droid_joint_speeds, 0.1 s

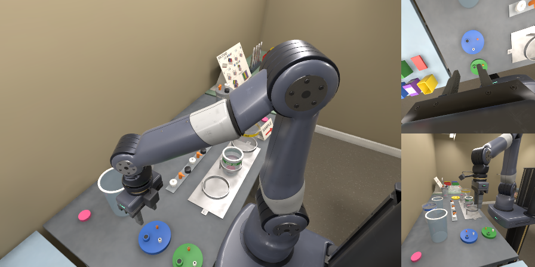R joints -29 15 101 0 63 30, 371 176 1096, 0 1 -100, -1 -100 -1, 42. Torso joints 582. Base. Camera 90 377 1636, 39 -67 -63, -86 -51 2

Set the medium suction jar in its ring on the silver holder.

[0.74, 0.29, -0.30, 0.08, -0.02, -0.87, 0.64, 0.000, 0.000, 0.000, 0.00]
